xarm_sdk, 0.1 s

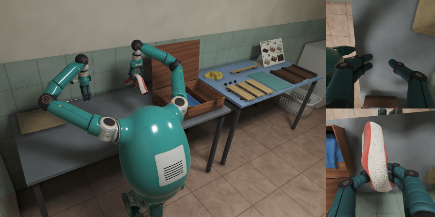R 439 -135 365, 1 -1 -100, 2 100 -1, 16, tips 0 -19 145, 12 13 146, -12 14 146. L 414 232 334, 0 2 -100, 100 0 0, 36, tips 0 27 145, 12 -26 147, -12 -26 146. Base. Camera -902 603 1153, 67 -49 -55, -55 -83 8
right.set_servo_cartesian([439.5, -135.2, 365.0, -179.4, 0.5, 178.9])
right.set_gripper_position(106)
right.move_thumb(0.0, -19.5, 144.7)
right.move_index(11.5, 13.1, 146.1)
right.move_middle(-11.5, 13.7, 145.9)
left.set_servo_cartesian([414.0, 231.8, 333.6, -180.0, -1.1, 90.1])
left.set_gripper_position(241)
left.move_thumb(0.0, 27.1, 145.3)
left.move_index(11.5, -25.6, 146.7)
left.move_middle(-11.5, -26.0, 146.4)
base.move(0.0, 0.0, 0.0)

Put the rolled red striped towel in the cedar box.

right.set_servo_cartesian([439.7, -134.8, 365.1, -179.4, 0.5, 178.9])
right.set_gripper_position(7)
right.move_thumb(0.0, -16.9, 143.9)
right.move_index(11.5, 11.5, 145.6)
right.move_middle(-11.5, 11.6, 145.3)
left.set_servo_cartesian([414.2, 232.2, 333.5, -180.0, -1.1, 90.1])
left.set_gripper_position(240)
left.move_thumb(0.0, 27.5, 145.1)
left.move_index(11.5, -25.9, 146.7)
left.move_middle(-11.5, -25.8, 146.4)
base.move(-2.7, -23.4, 0.0)
